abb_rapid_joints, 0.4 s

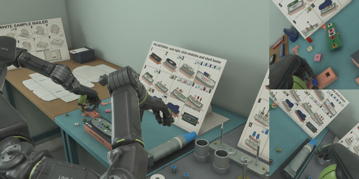R joints 109 72 -73 121 -90 88 -139, 409 -274 153, 0 1 -100, 98 18 1, 96, tips 15 -12 123, 21 106 124, 4 106 125, -13 107 122, -28 104 102. L joints 127 54 -124 126 68 -62 77, 455 198 18, 1 -1 -100, -100 2 -1, 7, tips 17 -29 106, 18 -59 108, 6 -43 74, -10 -40 66, -21 -39 60. Torso joints 229. Base. Camera -93 -928 641, 53 75 -40, 80 -59 -6
T_ROB_R: MoveAbsJ [108.9,71.7,-72.7,121.3,-90.4,88.2,-139.3], vmax, fine, tool0;
T_ROB_R: g_MoveTo 96.0;
T_ROB_R: Set_thumb [15.0,-12.1,123.1];
T_ROB_R: Set_index [21.1,105.7,124.2];
T_ROB_R: Set_middle [3.9,106.3,125.3];
T_ROB_R: Set_ring [-12.5,106.7,121.6];
T_ROB_R: Set_little [-28.2,104.4,102.2];
T_ROB_L: MoveAbsJ [126.7,53.8,-123.7,126.3,68.0,-62.4,77.4], vmax, fine, tool0;
T_ROB_L: g_MoveTo 7.2;
T_ROB_L: Set_thumb [17.0,-29.0,106.2];
T_ROB_L: Set_index [18.2,-59.2,107.9];
T_ROB_L: Set_middle [6.1,-43.2,73.8];
T_ROB_L: Set_ring [-10.2,-39.9,66.1];
T_ROB_L: Set_little [-21.1,-39.4,59.6];
Set_torso [229.4];
Set_base [0.0,0.0,0.0];

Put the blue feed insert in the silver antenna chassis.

T_ROB_R: Set_thumb [14.9,-12.0,123.1];
T_ROB_L: g_MoveTo 5.0;
T_ROB_L: Set_thumb [17.0,-29.5,106.2];
T_ROB_L: Set_index [18.4,-54.4,107.2];
T_ROB_L: Set_middle [6.0,-43.3,74.0];
T_ROB_L: Set_ring [-10.3,-40.0,65.6];
T_ROB_L: Set_little [-20.8,-39.5,59.6];
Set_base [0.1,0.0,0.0];
